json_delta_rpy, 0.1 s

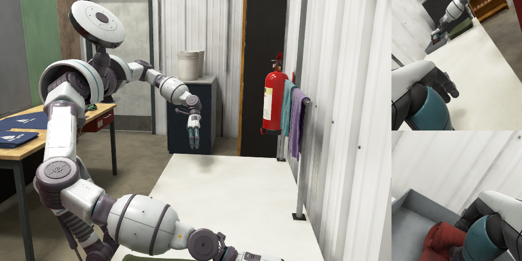R 856 -694 845, 50 -9 -86, 85 -16 50, 14, tips 22 44 152, 29 77 154, 6 79 154. L 455 355 924, 4 -17 -98, -26 95 -17, 76, tips 21 -10 153, 30 -106 155, 6 -106 154. Base. Camera 739 -1476 1502, -14 96 -26, 99 15 0

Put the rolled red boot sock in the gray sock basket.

{"right": {"position": {"x": -1.9, "y": -0.2, "z": -0.1}, "rotation": {"roll": -0.3, "pitch": -1.7, "yaw": -0.2}, "grip": 0.00}}
